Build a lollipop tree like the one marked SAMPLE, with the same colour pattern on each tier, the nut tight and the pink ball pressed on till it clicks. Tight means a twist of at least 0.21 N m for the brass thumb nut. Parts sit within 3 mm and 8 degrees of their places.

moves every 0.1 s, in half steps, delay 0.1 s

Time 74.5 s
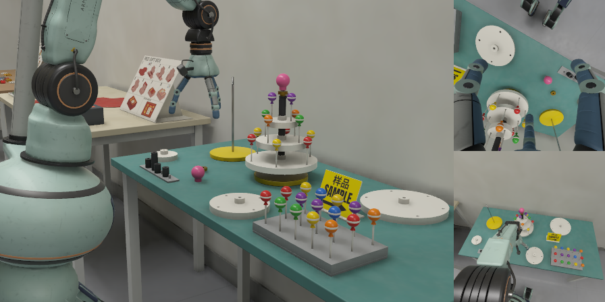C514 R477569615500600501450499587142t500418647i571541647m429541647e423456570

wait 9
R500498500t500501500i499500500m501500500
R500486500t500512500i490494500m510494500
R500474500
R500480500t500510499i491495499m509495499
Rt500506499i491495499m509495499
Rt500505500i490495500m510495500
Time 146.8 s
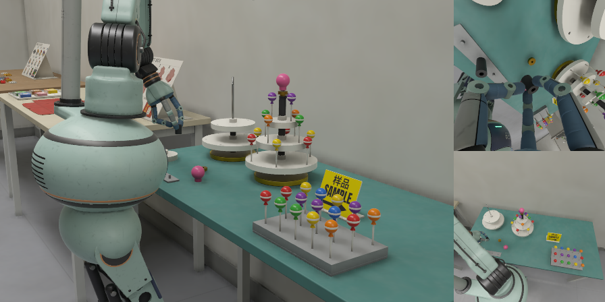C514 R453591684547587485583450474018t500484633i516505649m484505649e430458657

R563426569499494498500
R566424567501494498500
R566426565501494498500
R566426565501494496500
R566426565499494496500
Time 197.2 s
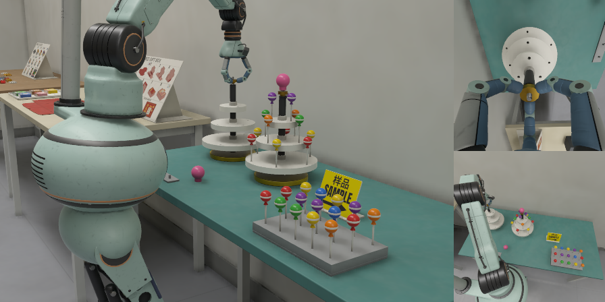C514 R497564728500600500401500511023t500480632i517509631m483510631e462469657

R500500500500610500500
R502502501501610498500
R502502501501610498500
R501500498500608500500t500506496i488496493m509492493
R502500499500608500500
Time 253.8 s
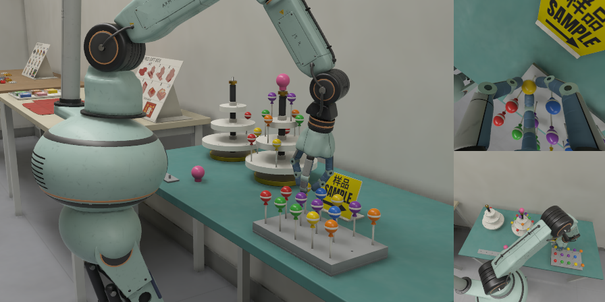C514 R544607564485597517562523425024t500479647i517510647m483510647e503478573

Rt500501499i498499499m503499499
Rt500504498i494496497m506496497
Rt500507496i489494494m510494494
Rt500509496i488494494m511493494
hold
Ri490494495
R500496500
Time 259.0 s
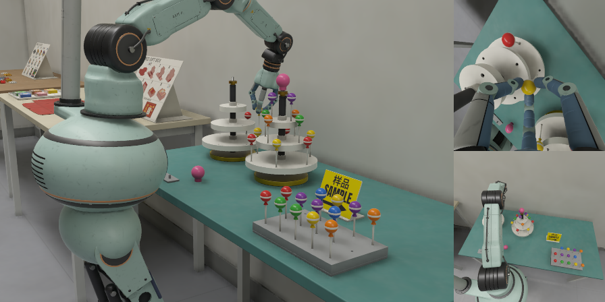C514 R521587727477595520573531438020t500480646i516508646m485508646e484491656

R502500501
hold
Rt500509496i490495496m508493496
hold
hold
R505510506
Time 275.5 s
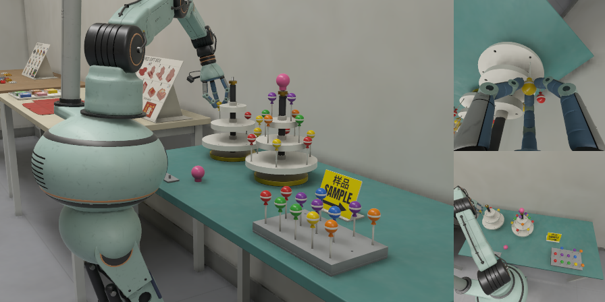C514 R484586750524596489575489565021t500481646i515509646m484509647e450496678

R497510503
R494518505
R495518503
R498512499
R500506500
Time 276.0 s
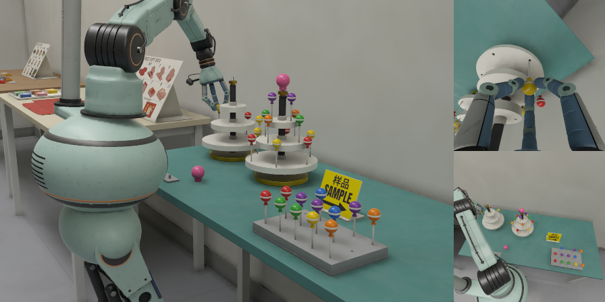C514 R483589751524596489575488565021t500481646i516509647m484510647e450498679

hold
hold
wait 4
R500502500
R504506501
R506508502
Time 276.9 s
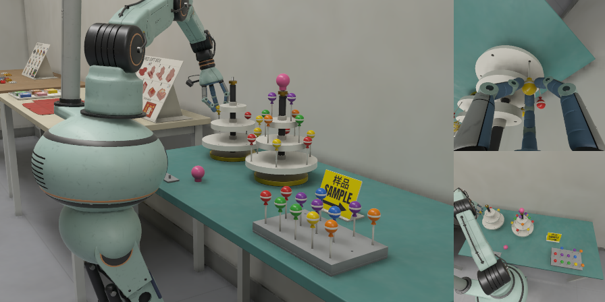C514 R483590751524596489575488565021t500481646i516509647m484510647e450499679

R504508499
R502506499
R502506499
R502506499
R502506499
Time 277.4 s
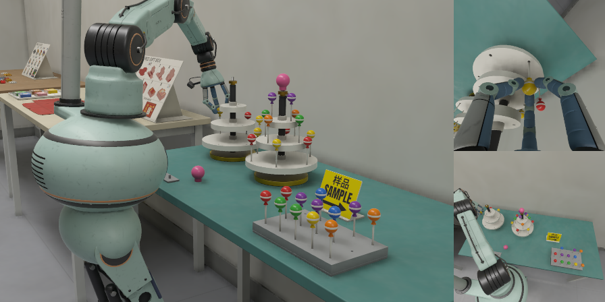C514 R484592751524596489575488565021t500481646i516509647m484510647e450500679

R502506499
R500508500
R498512501
R498512501
R500508500
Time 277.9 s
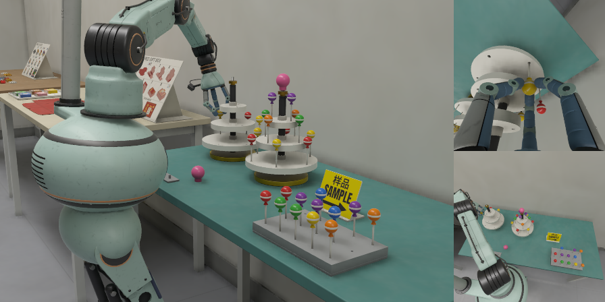C514 R484594751524596489575488565021t500482646i516509647m484510647e451501680

R500504500
hold
hold
R500498500t500505498i491496496m510494495
Rt500502499i496498498m504498498
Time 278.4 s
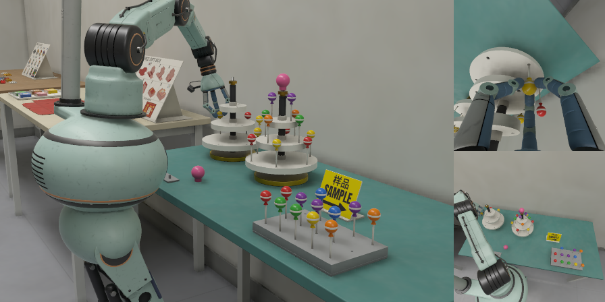C514 R484595751524596489575488565021t500481646i516509647m484510647e451502680

Rt500499500i501500500m499500500
Rt500497500i503502500m498502500
Rt500496500i504503500m496502500
Rt500496500m497502500
Rt500498500i503502500m497502500
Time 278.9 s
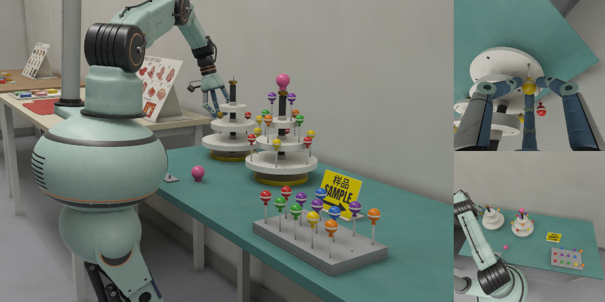C514 R484595751524596489575488565029t500477646i519511647m481511647e451502680

Rt500499500m498501500
hold
R500496500t500494500i505503500m495503500
R498478501t500493500i506503500m494503500
R493456502
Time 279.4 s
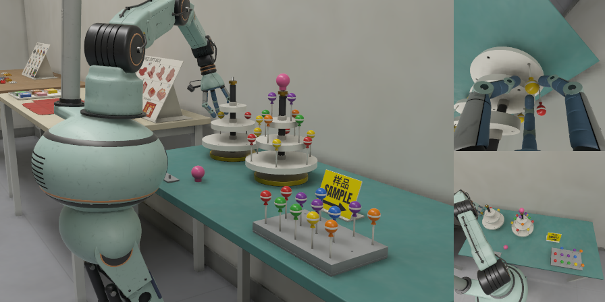C514 R484594751524596489575488565039t500473646i523514647m477514647e451502680

R491432502m498501500
R489416495501504502500
R485404473503508503500
R482402447504512501500
R482416418506516502500
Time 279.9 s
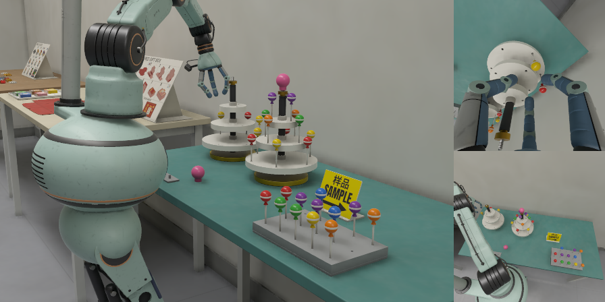C514 R481573747523597490578488561046t500469646i527516647m473515647e449487675

R487436394507520504500
R494458379508524507500
R502478371508526507500
R511494370507526506500
R518506374507526506500
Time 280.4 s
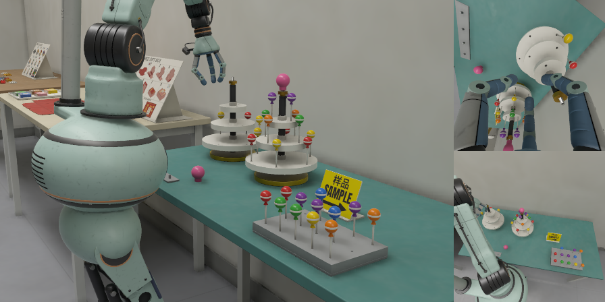C514 R480560716518598495589486543046t500469646i527516647m473515647e448456651

R526516376508526509500
R533522374508528509500
R534526377506528508500
R535530381504526507500
R537532380506526508500
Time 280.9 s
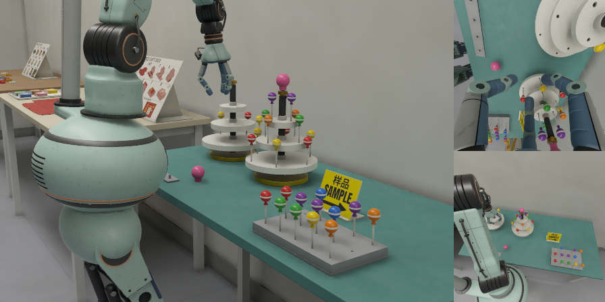C514 R488566682510600499598490518046t500469646i527516647m473515647e451444630

R539530380506526508500
R540528378504526507500
R537526380504528507500
R537524380504528507500
R538522378504526509500
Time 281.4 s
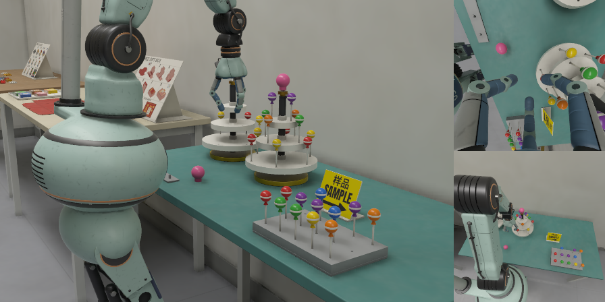C514 R498574649502600504600498492046t500469646i527516647m473515647e456441617

R540522376504526509500
R540522378504528509500
R539524380501528511500
R540526378501526511500
R541526381501526511500
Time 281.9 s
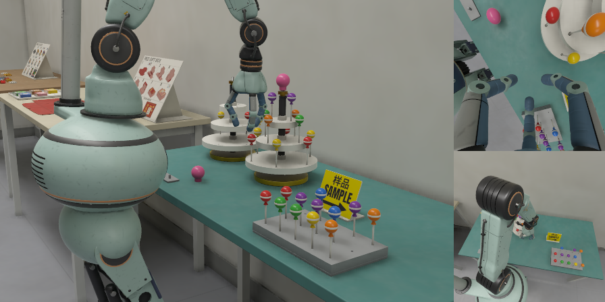C514 R509580616494599509594509466046t500469646i527516647m473515647e467444605

R544528379501528511500
R545530382501526511500
R545532382500524513500
R544532384499522510500
R541532387498518508500
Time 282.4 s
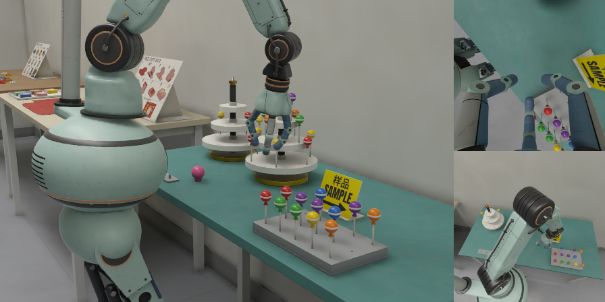C514 R521588583486598514581520445046t500469646i527516647m473515647e483453588

R537528396498512506500
R533524410499508504500
R527518429497504503500
R520512445498502501500
R510506472
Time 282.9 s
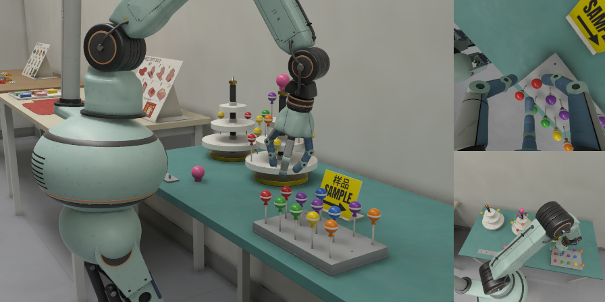C514 R530594559483597515575523438046t500469646i527516647m473515647e493465572

hold
R502500501
hold
hold
hold
R500526500t500504500i495497500m505497500
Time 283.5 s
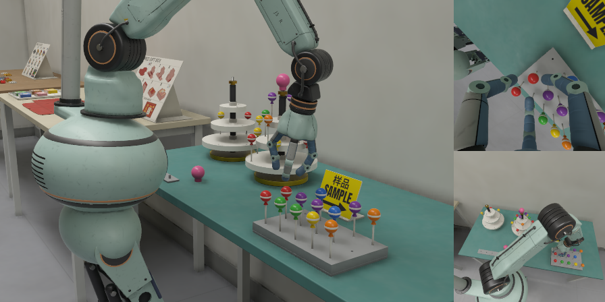C514 R531595556483597515574523437046t500469646i527516647m473515647e494466570

R501548498
R501550498498500501500t500504500i495497500m505497500
R500538500t500504500i495497500m505497500
R499526502t500504500i495497500m505497500
R500514500t500504501i495497500m505497500
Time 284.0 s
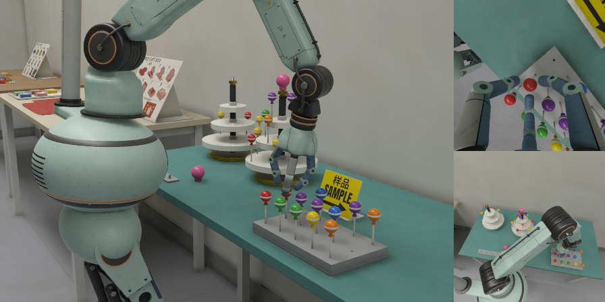C514 R532604556482597514574523437034t500474646i521512647m479512647e498473569

Rt500504501i495497500m505497500
Rt500505500i495497500m505497500
Rt500506500i497498500m503498500
Rt500503499i497498498m503498498
Rt500505497i492496496m508496496
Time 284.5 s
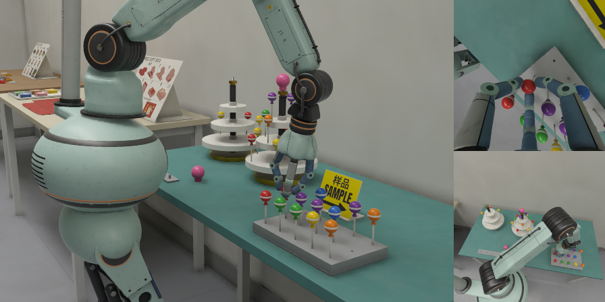C514 R532606556483597514574522437023t500480648i516510648m484509648e499474569

Rt500508496i488493494m512493494
Rt500510495i487493493m513493493
Rt500509496
R500498500i488493494
R500482500
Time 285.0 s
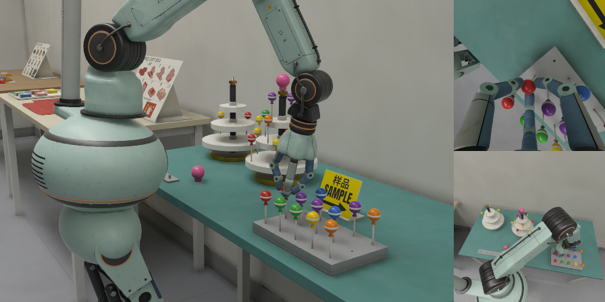C514 R532606556482597514574522437020t500481646i515509647m485509647e499474569

R499462502
R497442510
R493430523
R483432551502498501500
R474442576502494501500
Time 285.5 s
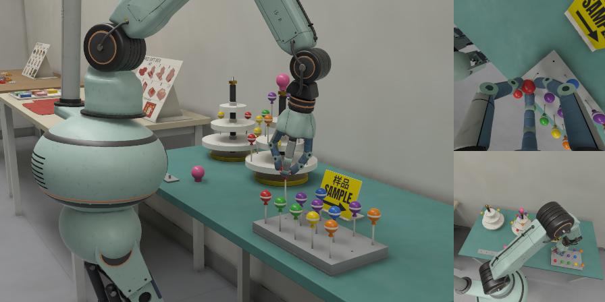C514 R530593560483598514575522437020t500480647i516509647m486509647e493465572

R472458581499494502500
R475472572499496502500m511493494
R486486540
R497496512502498501500
hold
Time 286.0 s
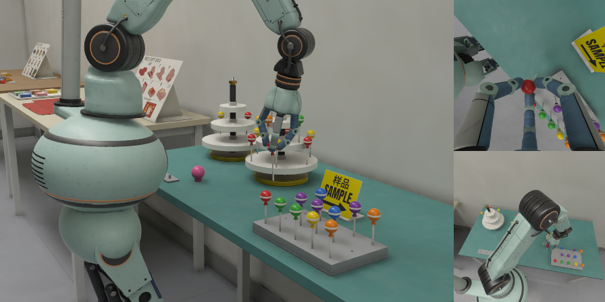C514 R524584577482598513577522440020t500480647i516509647m486509647e485455583

hold
R491492531501498502500
R479482565501496502500
R470478589501494502500
R466476603501492502500
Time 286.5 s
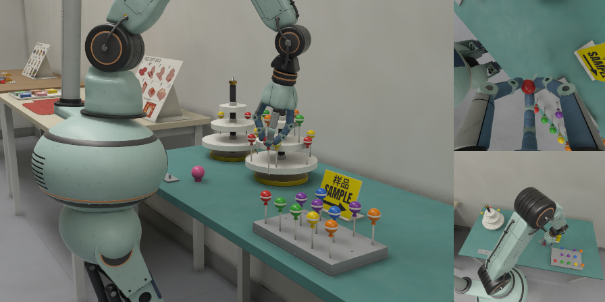C514 R521582586480597513578524442020t500480647i516509647m486509647e483453587

R465476611501492502500i487494493m510492494
R463476618503490503500
R462478622503490503500
R463480620503492503500i488494494m511493494
R465484621504492501500
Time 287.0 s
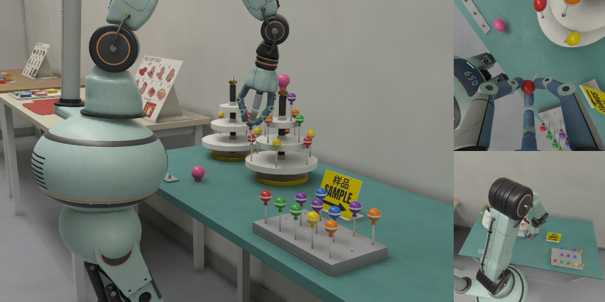C514 R510575617477597512582526449020t500480647i515509646m485508647e474447602

R466488623504492501500
R470494625505492504500
R473498628505490504500
R479504627504490501500
R487512630504492501500
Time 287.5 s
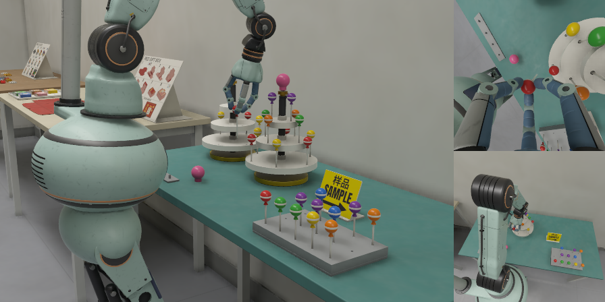C514 R501573651475596512586528458020t500480647i515509646m485508647e469447616

R500520627504492501500i489494495m512494494
R515526625504492501500
R527532621506492502500
R535536616506494502500
R536536604504496501500
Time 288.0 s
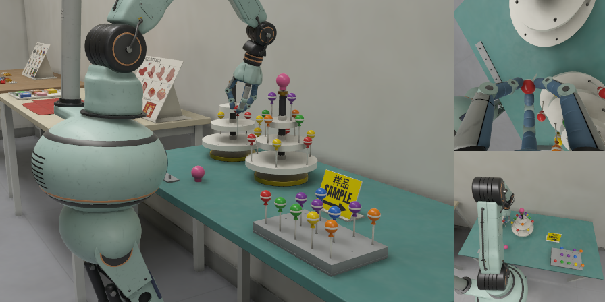C514 R503579685472595511589530465020t500480647i515509647m485508647e474458634

R532534591
R525526570504498499500
R520520554
R511510528
R504504509
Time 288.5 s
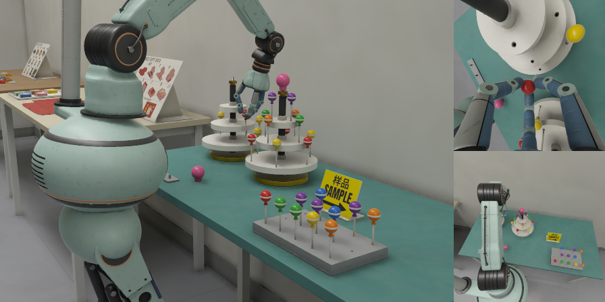C514 R510586706471595512589531468020t500480647i515509647m485508647e481474647

hold
hold
hold
R503510505
R506518508
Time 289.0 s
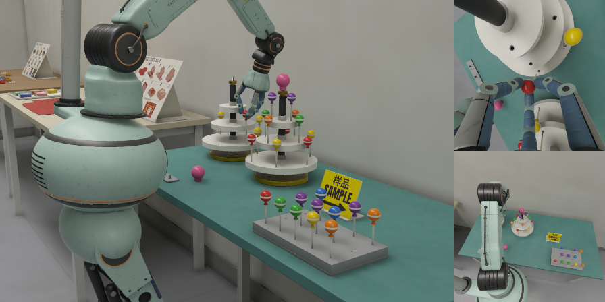C514 R510587706472595513589531468020t500480647i515509647m485508647e481475648

R505518506
R501512502
Ri489493494
hold
R500500500
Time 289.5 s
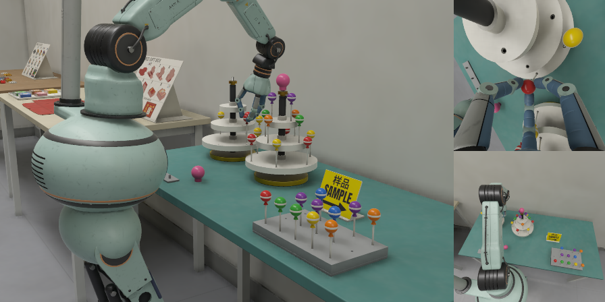C514 R511590707472595513589531468020t500480647i515509646m485508647e482478649

hold
hold
R500504500
R498506499
R499506498
R499506498
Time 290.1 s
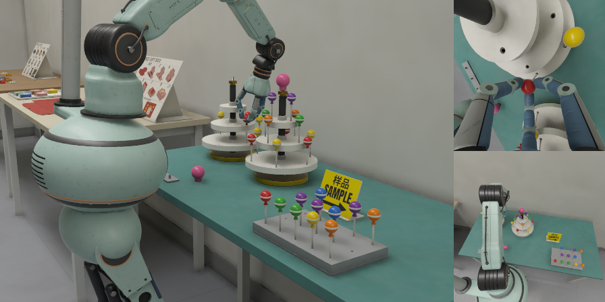C514 R510591707472595513589531468020t500480647i515509646m485508646e482478650

R501506498
R500506500
R500506500
R498506499
R500506500
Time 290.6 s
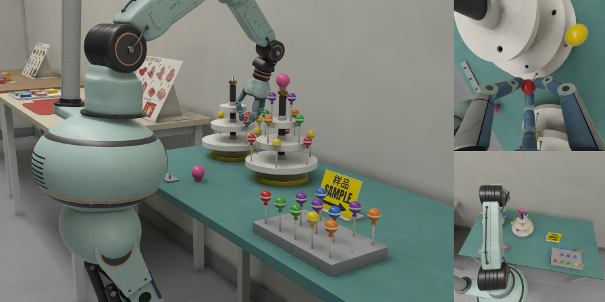C514 R510593707472595513589531468020t500480647i515508646m485508647e483479650

R500510500
R500512500
R500510500
R500506500
hold
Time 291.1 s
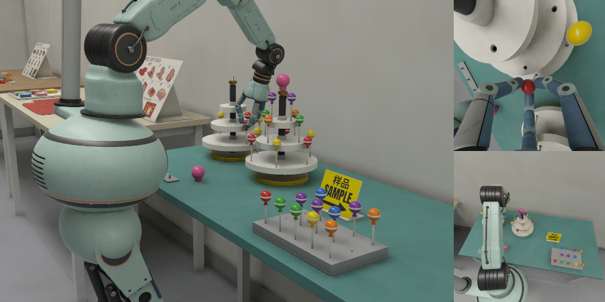C514 R510595707472595513589531468020t500480647i515508646m485508647e483480650

hold
Rt500507497i491495496m509495496
R500498500t500502499i497498499m503498499
Rt500499500i501501500m499501500
Rt500497500i503502500m497502500
Rt500495500i504502500m496502500
Rt500495500i505503500m494503500
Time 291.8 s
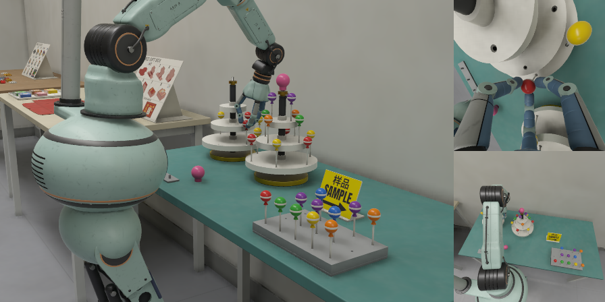C514 R510595707472595513589531468025t500478647i517510647m483510647e483480650

Rt500498500m496502500
hold
Rt500501500
R500496500t500495500i505503500m495503500
R502480499
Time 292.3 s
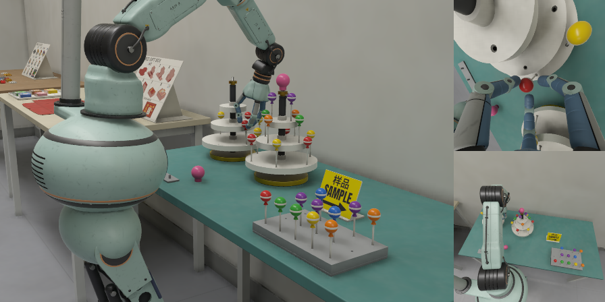C514 R510595707472595513589531468034t500474647i522512647m479512647e483480650

R506460495
R508440488498500499500
R503428476498502499500m499501500
R490432443496504501500
R478444412491506502500
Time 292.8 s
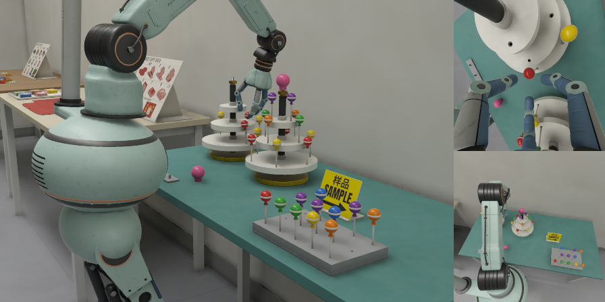C514 R511583704472595513589530467045t500469647i527515647m474515647e480472646

R470460395489510501500
R464472387487512500500
R463480383485512500500
R463488383485512500500
R466494382485512500500
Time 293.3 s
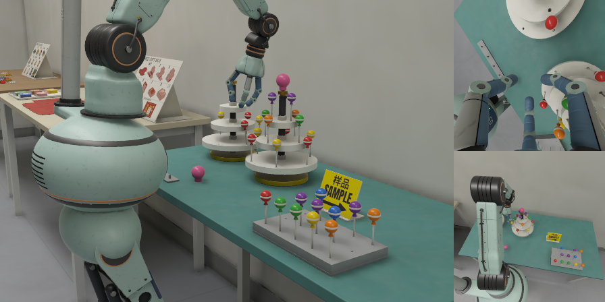C514 R503572675473596507586527456046t500469647i527515647m473515647e472454630

R470496381484512499500
R477500379484512499500
R487504375485512500500
R497504374485514500500
R509506378484514497500
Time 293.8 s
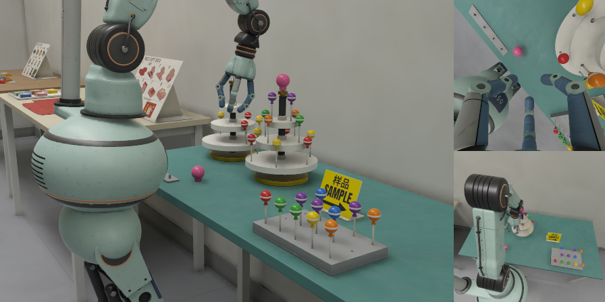C514 R497572642475597498580520443046t500469647i527515647m473515647e465445616

R521508379484512497500
R531510380484512497500
R541512381484512497500
R544516384485512495500
R544520384485512495500
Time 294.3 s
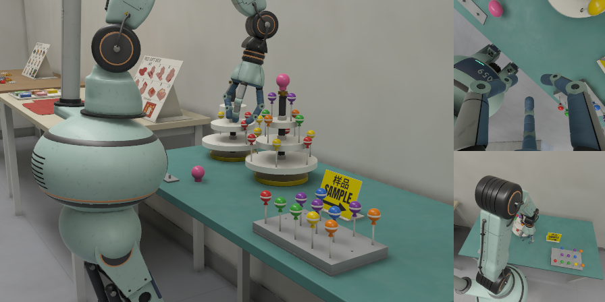C514 R503574609476596489572510431046t500469647i527515647m473515647e468444605

R543526383485512495500
R538532386485512495500
R531540386485512494500
R527546387485512494500
R521548392487510494500
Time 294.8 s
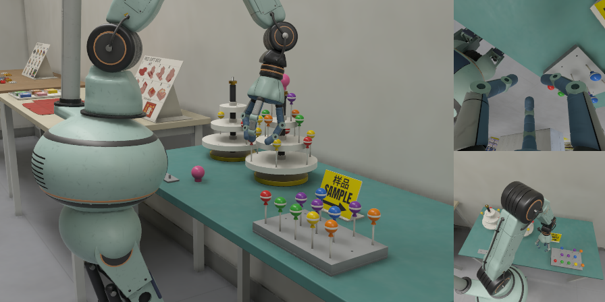C514 R514581577478595481563499422046t500469647i527515647m473516647e480450594

R518546403491506495500
R512542416494504498500
R509536434496502499500
R506528450
R502516471
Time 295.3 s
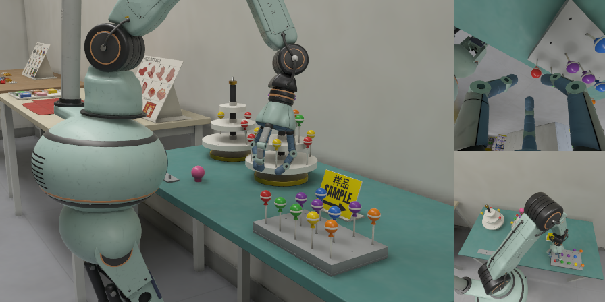C514 R519593553478595476558493419046t500469647i527515647m473516647e490460582

hold
R501502498498500499500
hold
hold
R499524502t500506500i495497500m505497500
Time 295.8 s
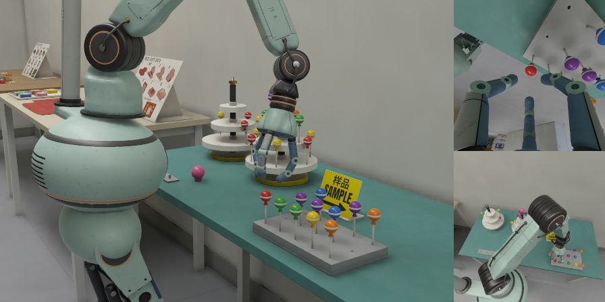C514 R519595549479594475558492419046t500469647i527515647m473516647e491461579

R498548501
R500550500t500506500i495497500m505497500
R500538500501498498500t500506500i495497500m505497500
R499524502t500505500i495497500m505497500
R500512500t500506500i495497500m505497500
